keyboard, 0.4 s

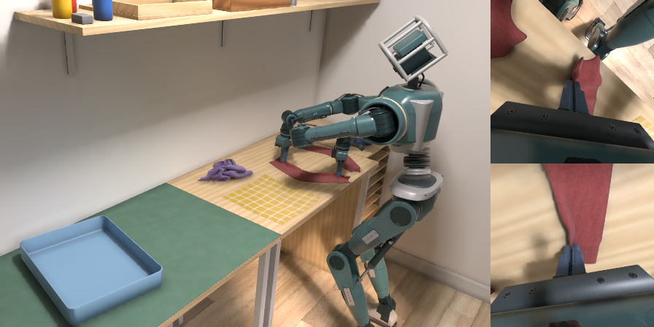R 242 917 2086, -3 100 -4, -68 -5 -73, 3. L 486 917 1961, -2 100 -5, -19 -5 -98, 2. Base. Camera 1723, 3 41 91, 100 -6 0

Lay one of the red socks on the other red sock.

R> d9 r72 w10 i4 l3 x3 L> d3 r72 w13 i5 l2 x2
